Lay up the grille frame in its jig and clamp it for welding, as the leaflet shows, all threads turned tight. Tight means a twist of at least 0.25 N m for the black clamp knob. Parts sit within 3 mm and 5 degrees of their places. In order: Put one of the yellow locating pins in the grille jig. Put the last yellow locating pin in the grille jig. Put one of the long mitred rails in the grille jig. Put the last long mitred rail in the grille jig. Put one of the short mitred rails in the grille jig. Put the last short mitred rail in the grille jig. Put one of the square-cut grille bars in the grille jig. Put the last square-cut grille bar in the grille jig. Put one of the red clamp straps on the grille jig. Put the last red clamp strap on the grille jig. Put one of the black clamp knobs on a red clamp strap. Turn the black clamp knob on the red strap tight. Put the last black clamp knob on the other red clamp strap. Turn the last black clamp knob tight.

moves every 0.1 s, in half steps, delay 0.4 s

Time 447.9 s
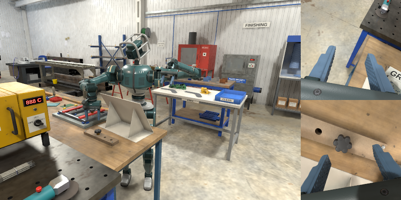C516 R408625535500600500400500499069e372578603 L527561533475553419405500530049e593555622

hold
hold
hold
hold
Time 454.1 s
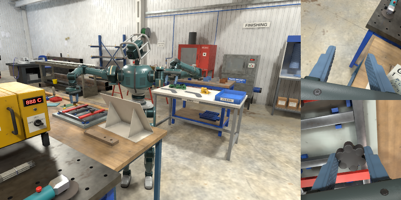C516 R341619618500600500454500411042e339558693 L531561535477554419404500527049e596555629

R477558560500468500500
R489550527502486500500
R497530508502496502500
hold
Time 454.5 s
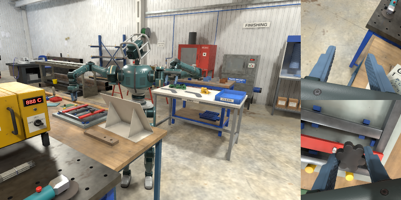C516 R331623643500600500494500400042e352553714 L531561535477553419404500527049e596555629

R500500500500500500500
hold
hold
hold
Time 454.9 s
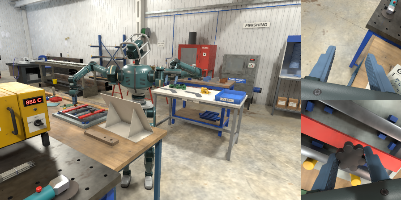C516 R328633651500600500509500400042e354553717 L531561535477554419404500527049e596555629

hold
R502498502
R503500506500500498500
R503502508
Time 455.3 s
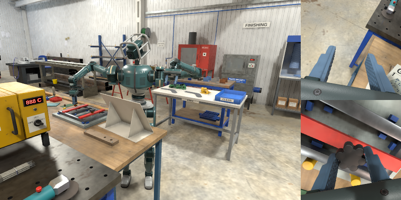C516 R328633651500600500509500400042e354553717 L531561535477553419404500527049e596555629

R502506504500500498500e500508502
R500510500
R498512500
R500512500
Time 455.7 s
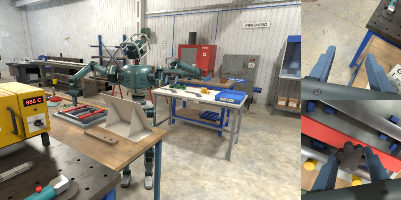C516 R329633652501600501509500400042e355553717 L531561535477553419404500527049e596555629

R500510500
R500508500
R500504500
hold
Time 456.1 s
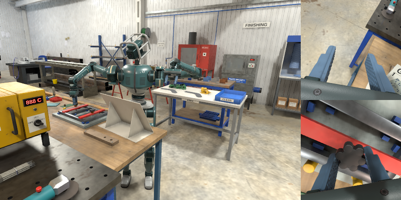C516 R329635653502600501509500400042e354554717 L531561535477553419404500527049e596554629

hold
R500500500
hold
hold
hold
